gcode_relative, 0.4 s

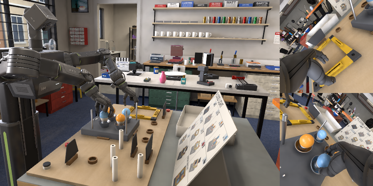R 466 -76 109, -2 1 -100, 97 23 -2, 37, tips 12 15 104, 20 65 106, 5 65 105, -8 34 49, -18 34 44. L 498 254 58, 0 0 -100, -100 2 0, 50, tips 12 -8 104, 20 -70 105, 5 -70 105, -8 -34 56, -18 -32 50. Base. Camera 860 -964 476, -23 94 -26, 97 25 3

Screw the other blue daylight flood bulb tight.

T1 G91 G1 X0.1 Y-0.5 Z-0.7 A-0.4 B-0.4 C-43.0 S22.0
T1 M100 (index) 0.1 -1.2 -0.7
T1 M100 (ring) 0.1 0.4 -1.1
T1 M100 (little) -0.2 1.0 -0.8
T2 G91 G1 X0.0 Y0.0 Z0.0 A0.0 B0.0 C0.0 S49.5
